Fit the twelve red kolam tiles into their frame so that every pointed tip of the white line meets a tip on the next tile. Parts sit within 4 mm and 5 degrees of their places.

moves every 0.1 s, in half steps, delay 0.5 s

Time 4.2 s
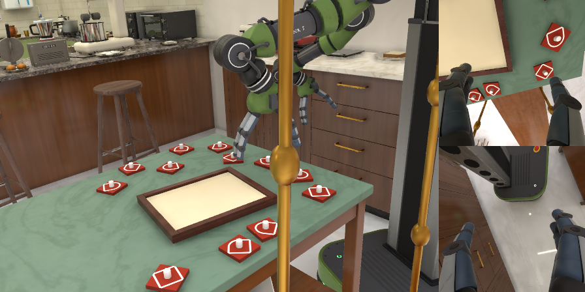C522 R595625638537590476410528466126t500425646i512574647m488574647e618529607 L520589467500600500596500527126t500575645i512426647m488426647e581502484

B502501460
B501501471
B501500483
hold
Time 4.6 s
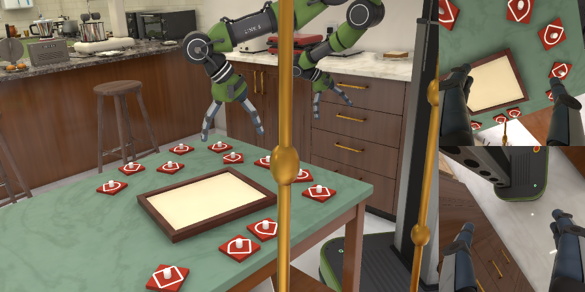C522 R612625647531590468405528486126t500425646i512574647m488574647e627529612 L501589497500600500600500505126t500575645i512426647m488426647e564502500

hold
hold
hold
hold
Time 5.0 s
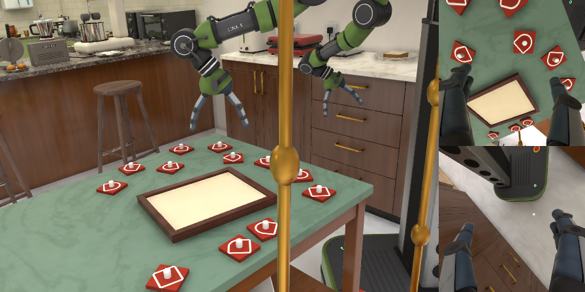C522 R622625650527590465404528498126t500425646i512574647m488574647e633529613 L494589515500600500600500493126t500575645i512426647m488426647e557502510

L502500499503504503500t500492500i500508500m500508500
L501502498506510508500t500488500i500512500m500512500
L501506496511522514500t500489500i500511500m500511500
L502506494515534521500t500489500i500511500m500511500
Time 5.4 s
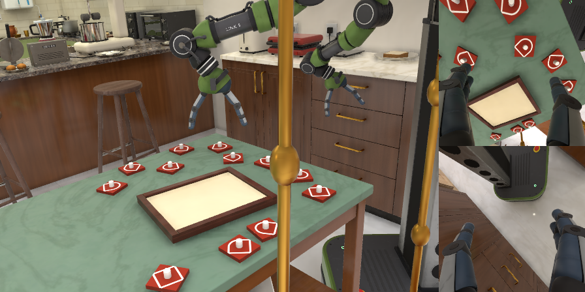C522 R623625650526590465404528499126t500425646i512574647m488574647e633529613 L493589516500600500600500492126t500575645i512426647m488426647e556502511

L509504490519550528500t500489500i500511500m500511500
L518496487522564533500t500489500i500511500m500511500
L534486485519574535500t500489500i500511500m500511500
L544474484515578534500t500489500i500511500m500511500
L557466481509580532500t500489500i500511500m500511500
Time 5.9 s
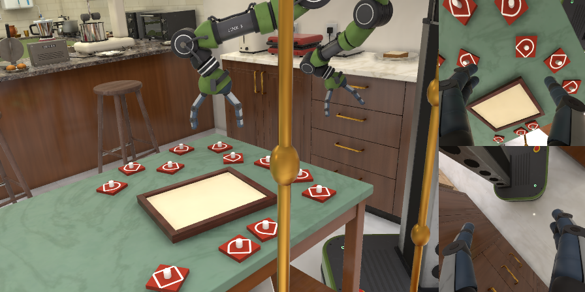C522 R623625650526590465404528499126t500425646i512574647m488574647e633529613 L493589516497600503599504487110t500564646i512437647m488437647e559504510

L566458480502582528500t500489500i500511500m500511500
L578452477497582524500t500489500i500512500m500512500
L585446473490584520500t500488500i500512500m500512500
L593442467485582516500t500487500i500512500m500512500
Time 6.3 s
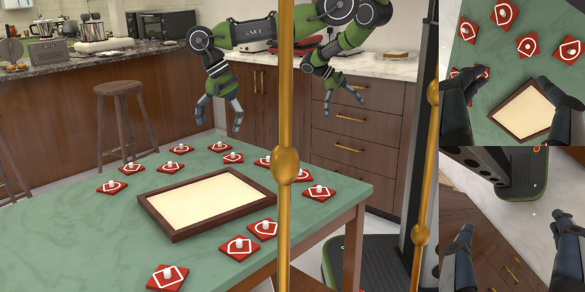C522 R623625650526590465404528499126t500425646i512574647m488574647e633529613 L495588514482596520584526452080t500549646i512452647m488452647e579519507

L597440461480582513500t500487500i500513500m500513500
L598436456474582509500t500493498i500505499m500506499
L600434450470580504500t500497500i500503500m500503500
L600430444463578500500t500494499i500504499m500504499
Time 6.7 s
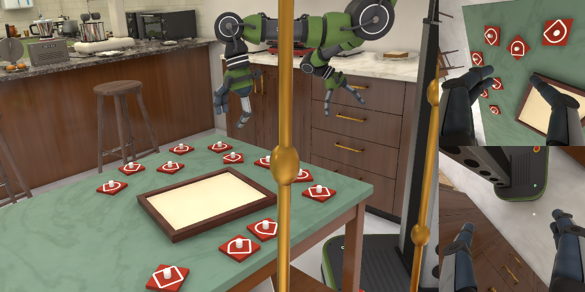C522 R623625650526590465404528499126t500425646i512574647m488574647e633529614 L504582512478593531553538424057t500537646i512464647m488464647e594525506

L597428439459574497500t500487496i500510497m500510497
L584434441460566495500t500498499i500502499m500502499
L568442447466554494500t500504501i500499501m500499501
L549458460474538495500
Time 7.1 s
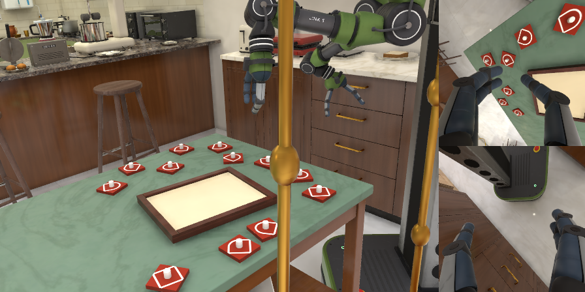C522 R623625650526590465404528499126t500425646i512574647m488574647e633529614 L522571505487595529502529404028t500523645i512477647m488478647e616529505

L533472472483524495500m500498501
L517486486490512497500
hold
L502498499498502499500
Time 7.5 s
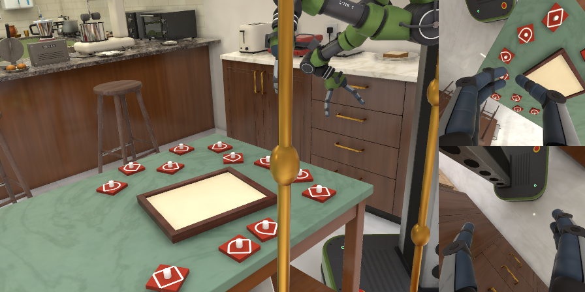C522 R623625650526590465404528499126t500425646i512574647m488574647e633529614 L537561496496599513466511407014t500514643i512483645m488484645e627529505

hold
hold
hold
hold
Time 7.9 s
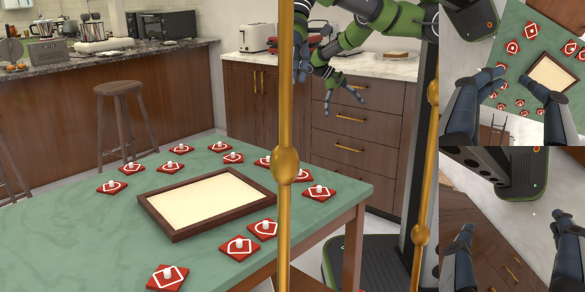C522 R623625650526590465404528499126t500425646i512574647m488574647e633529614 L543555490500600501449501414023t500521645i512480647m488480647e633529506

hold
L504498499
hold
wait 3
R502506501 L502506501
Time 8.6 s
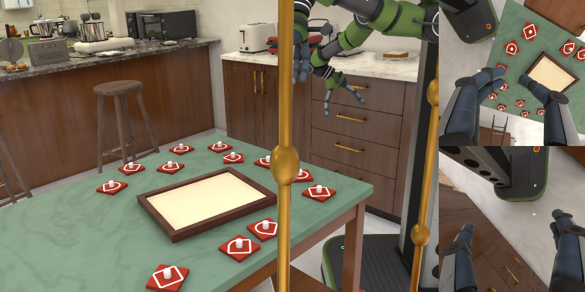C522 R623625650526590465404528499126t500425646i512574647m488574647e633529614 L543555490500600500449500414024t500521645i512480647m488480647e633529506

R502516501e500516500 L502516501e500516500
R502530501e501532498 L502530501e500532500
R500542500e503548497 L502544499e500548500
R501554498e500552500 L501554498e500552500
R501562498e496554505 L501562498e504552501
R502564499e496552507 L502564499e504552499
R502556501e497552503 L502556501e502552501
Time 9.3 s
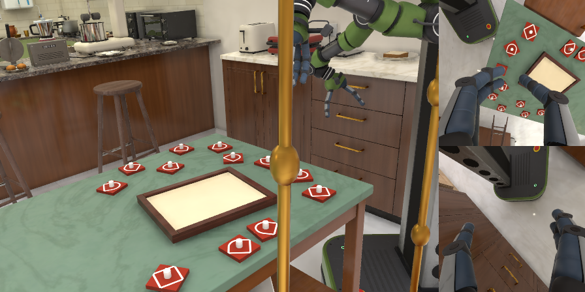C522 R623627650526590465404528499126t500425646i512574647m488574647e633530614 L544556490500600500449500414024t500521645i512480647m488480647e634529506

R502552501e500552500 L502552501e502552501
R500552500e500552500 L502550501e500552500
R500550500e501552498 L502550499e500552500
R500552500e500552500 L502550499e500552500
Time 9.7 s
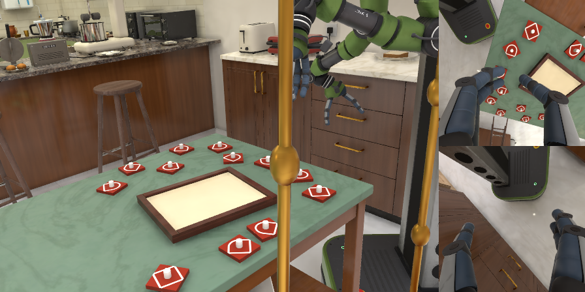C522 R623636650526590465404528499126t500425646i512574647m488574647e633538614 L543566490500600500449500414024t500521645i512480647m488480647e634537506

R502552501e500552500 L501552498e500552500
R502550499e501552498 L501550498e500552500
R502550501e501552498 L502550499e500552500
R500550500e501552498 L502550501e500552500
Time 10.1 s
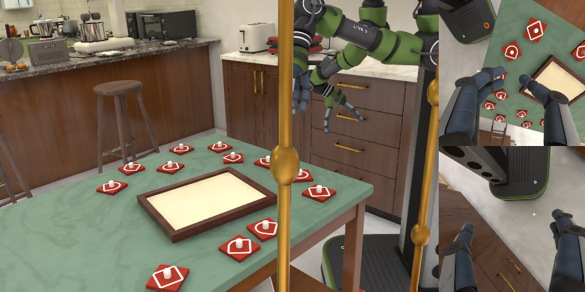C522 R623645650526590465404528499126t500425646i512574647m488574647e632547615 L544575490500600500449500414024t500521645i512480647m488480647e634546506

R500552500e500552500 L502552501e500552500
R500550500e501552498 L502550501e500552500
R502550499e501552498 L502550499e500552500
R502550499e501552498 L502550499e500552500
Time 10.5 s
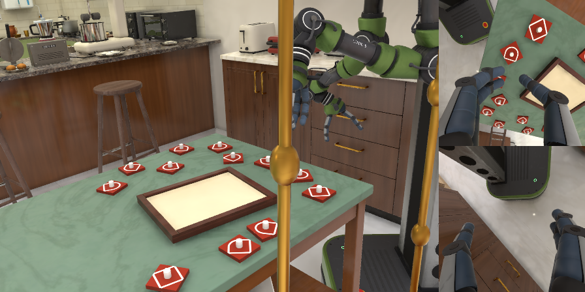C522 R623654650526590465404528499126t500425646i512574647m488574647e632556615 L543584490500600500449500414024t500521645i512480647m488480647e634555506

R502550499e501552498 L502550499e500552500
R500544500e504552495 L502542501e496552499
R500532500e506546493 L500530500e494546500
L500516500
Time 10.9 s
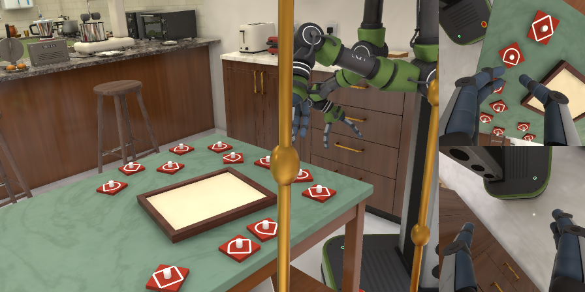C522 R623663650526590465404528499126t500425646i512574647m488574647e632564615 L544593490500600500449500414024t500521645i512480647m488480647e634564506

hold
R502502499
hold
hold
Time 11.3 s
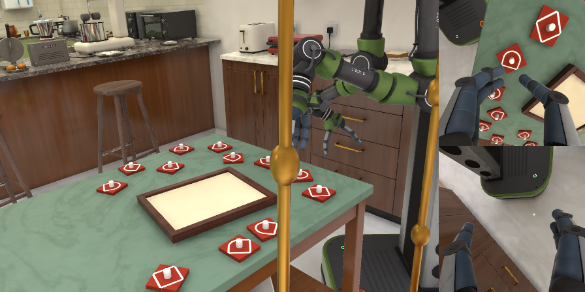C522 R623671650526590465404528499126t500425646i512574647m488574647e632573614 L544601490500600500449500414024t500521645i512480647m488480647e634572506

hold
L505520497
L507538496500498500500
L510552495
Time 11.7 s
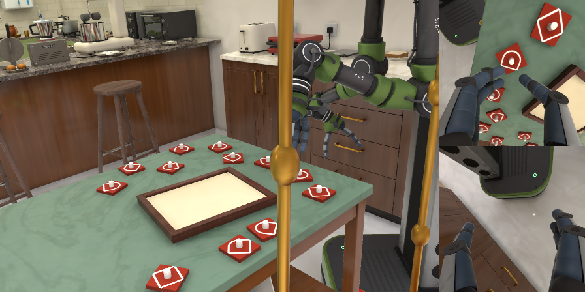C522 R623672650526590465404528499126t500425646i512574647m488574647e633577614 L543602490500600500449500414024t500521645i512480647m488480647e633576506

L507550496499498502500
L507534498499498502500
L504518499
hold
hold
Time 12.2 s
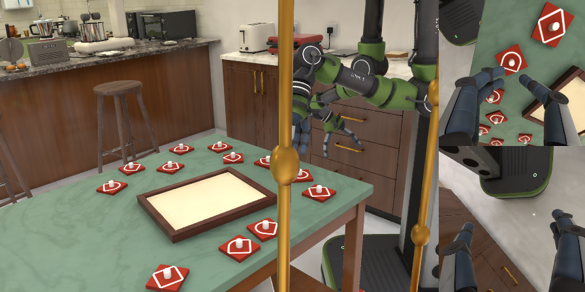C522 R623672650526590465404528499126t500425646i512574647m488574647e633577614 L544605490500600500449500414024t500521645i512480647m488480647e635576506

hold
L500514500t500497500i500504500m500504500
L499526502t500496500i500505500m500505500
L501528502t500496500i500505500m500505500
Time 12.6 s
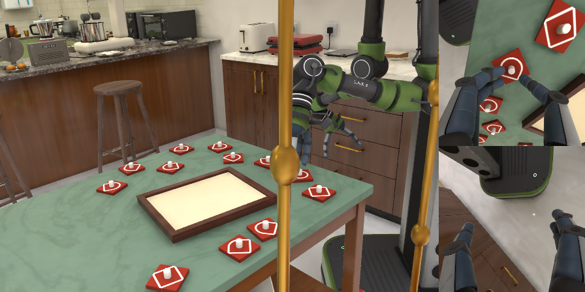C522 R623672650526590465404528499126t500425646i512574647m488574647e633577614 L545611489500600500450500413024t500521645i512480647m488480647e638575506

L501520502t500496500i500505500m500505500
L502510501t500496500i500505500m500505500
Lt500496500i500505500m500505500
Lt500496500i500505500m500505500
Lt500498500i500501500m500505500
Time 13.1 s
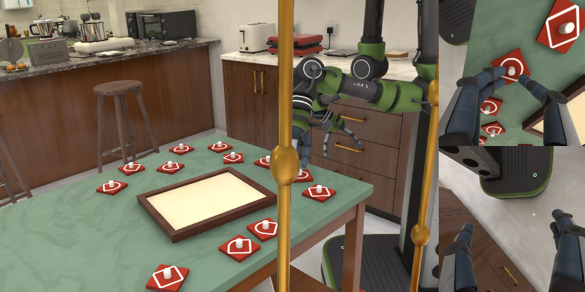C522 R623672650526590465404528499126t500425646i512574647m488574647e633577614 L545613489500600500450500413019t500519645i512483647m488483647e638575506

Lt500501500m500505500
Lt500499499i500503499m500501499
Lt500495498i500505498m500502498
L501498498t500494498
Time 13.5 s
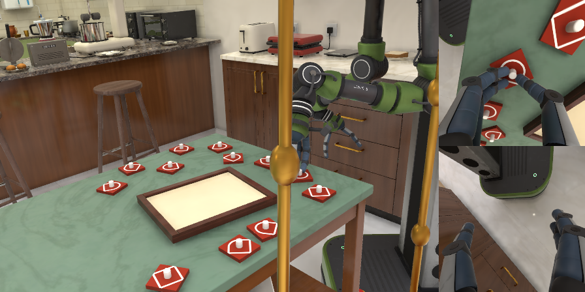C522 R623672650526590465404528499126t500425646i512574647m488574647e633577614 L545616490500600500450500413009t500514645i512488647m488488647e638575506

L501482498i500505498
L499462498
L487440488500494500500i500506498
L472428475500486500500
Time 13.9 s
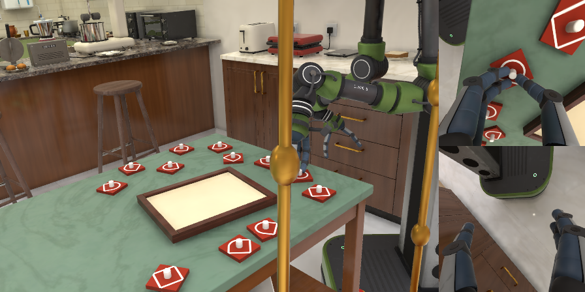C522 R623672650526590465404528499126t500425646i512574647m488574647e633577614 L545616490500600500450500413005t500514645i512489647m488493646e638575506

L447438453501474498500
L427456435501464498500
L412478422501458498500
L406490416500456500500
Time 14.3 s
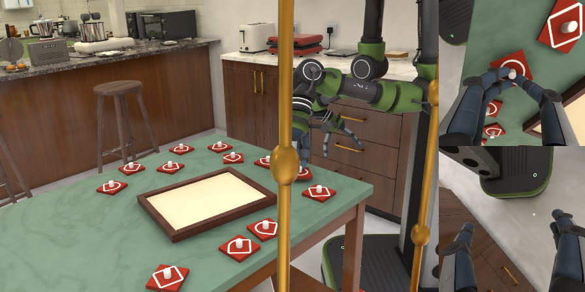C522 R623672650526590465404528499126t500425646i512574647m488574647e633577614 L544612489500600500450500413003t500512645i512489647m488495645e638575506

L404496416499456502500
L407500417499456502500
L414506423498458501500
L426516433498464499500
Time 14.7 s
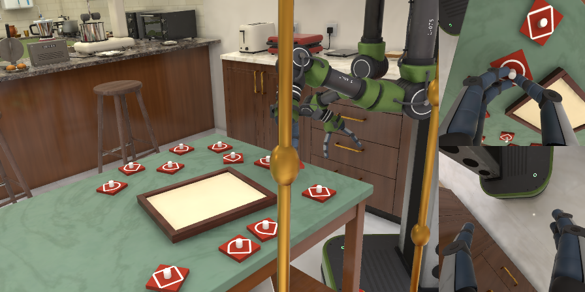C522 R623672650526590465404528499126t500425646i512574647m488574647e633577614 L533603480501600501467501406003t500512645i512489647m488495645e619577505

L447526453498474499500
L469530470
L489522488499492502500
hold
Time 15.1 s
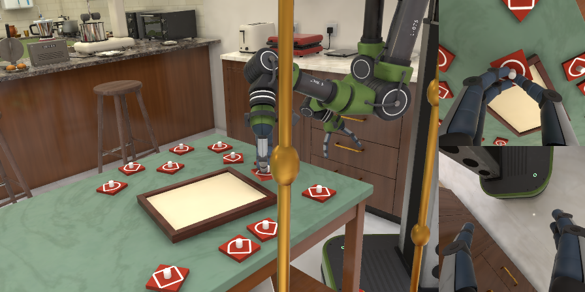C522 R623672650526590465404528499126t500425646i512574647m488574647e633577614 L519603467500600501489501401003t500512645i512489647m488495645e603575502

L502502501
hold
hold
hold
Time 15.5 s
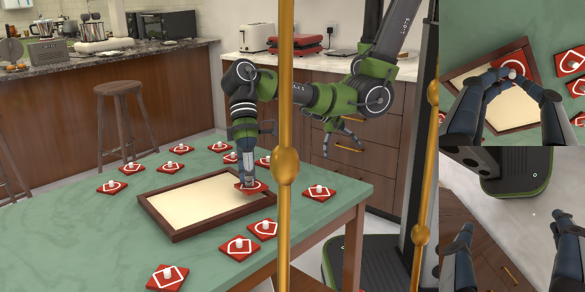C522 R623672650526590465404528499126t500425646i512574647m488574647e633577614 L510607459501600500504500400003t500512645i512489647m488495645e591571498

L500502500504502499500
L498506499506504500500
L498512499506504500500
L501516498
L502516499
L506512500
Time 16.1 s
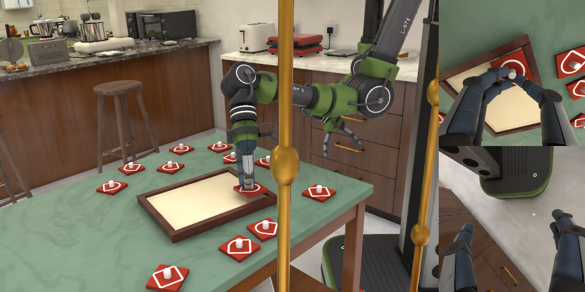C522 R623672650526590465404528499126t500425646i512574647m488574647e633577614 L510608459500600500505500400003t500512645i512489647m488495645e591571497

L506508500
L506506500
hold
hold
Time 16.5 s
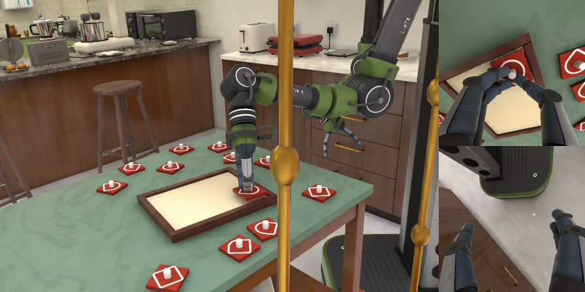C522 R623672650526590465404528499126t500425646i512574647m488574647e633577614 L509610459500600503503503400003t500512645i512489647m488495645e590571497

Lt500498499i500505498
Lt500499500i500502499
Lt500501500i500499500m500499500
Lt500502500i500498500m500497500
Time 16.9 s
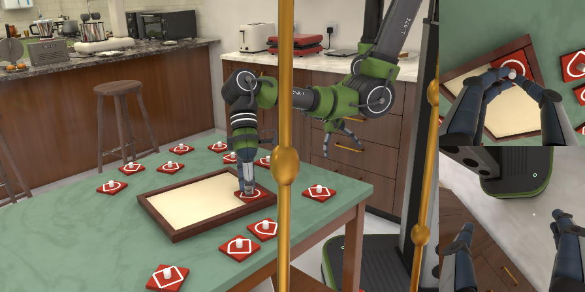C522 R623672650526590465404528499126t500425646i512574647m488574647e633577614 L510612459500600504503504400003t500512645i512489647m488495645e591571497

Lt500504500i500497500m500496500
Lt500505500i500495500m500495500
Lt500510501i500491500m500490501
Lt500511501i500491500m500490502
Lt500510501i500495499
Lt500508501i500499500m500496501
L501498498i500502500m500498500
L500482494500498500500
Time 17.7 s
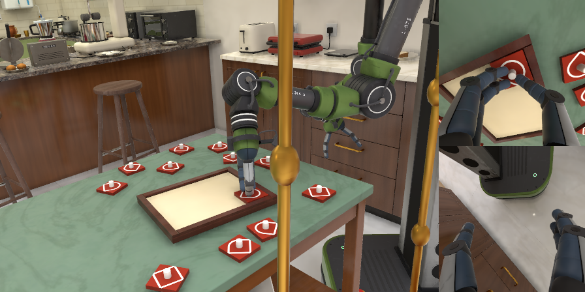C522 R623672650526590465404528499126t500425646i512574647m488574647e633577614 L510612459500600504503504400011t500515644i512485647m488490645e591571497

L499464483500492500500t500503501m500499500
L492458450500478500500t500498501
L485464415498462499500t500495500
L478478381498448499500
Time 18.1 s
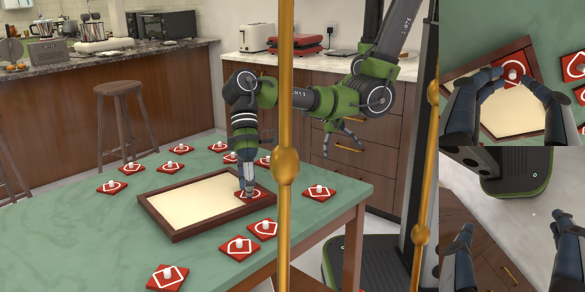C522 R623672650526590465404528499126t500425646i512574647m488574647e633577614 L510612459500600503503503400027t500524645i512478646m488481647e591571497

L476490366496440499500t500497499
L477496358496438499500
L476498360496438499500t500499500
L478504367496442499500
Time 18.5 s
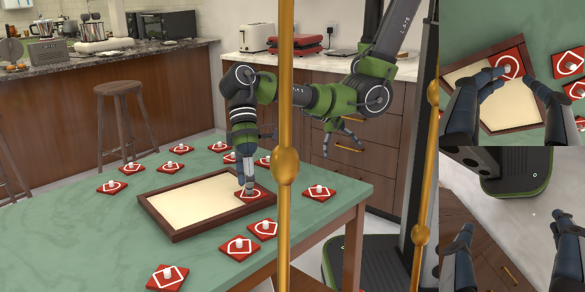C522 R623672650526590465404528499126t500425646i512574647m488574647e633577614 L509607453500600503513503401027t500525646i512480647m488480646e587569494

L481514380496446499500
L488526413496460501500
L494534448498476501500
L500528479
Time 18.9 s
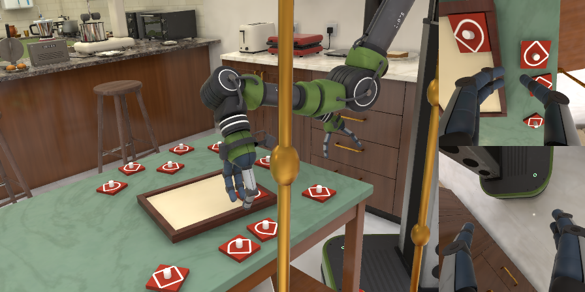C522 R623672650526590465404528499126t500425646i512574647m488574647e633577614 L505606432500600502543502410024t500522645i512480647m488480646e577562485

hold
hold
hold
hold
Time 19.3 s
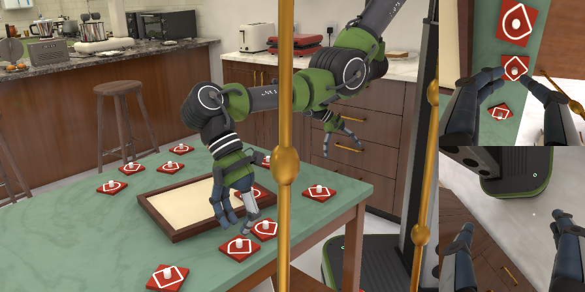C522 R623672650526590465404528499126t500425646i512574647m488574647e633577614 L501609413501600501567500426024t500521646i512480647m488480646e564548471

hold
hold
L499496502
hold
hold
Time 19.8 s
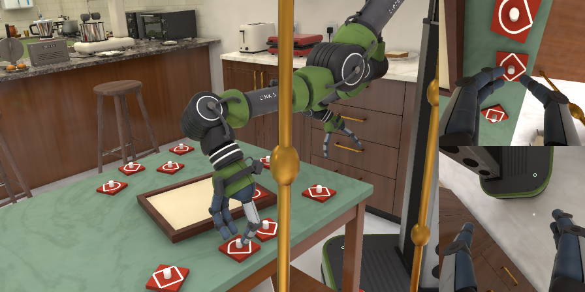C522 R623672650526590465404528499126t500425646i512574647m488574647e633577614 L501612412500600500569500427024t500521646i512480647m488480646e563545469

hold
L501510502t500496500i500504500m500504500
L503522505t500495500i500505500m500505500
L503526505t500495500i500505500m500505500
L503518503t500495500i500505500m500505500
L502508501t500495500i500505500m500505500
L502502501t500495500i500505500m500505500
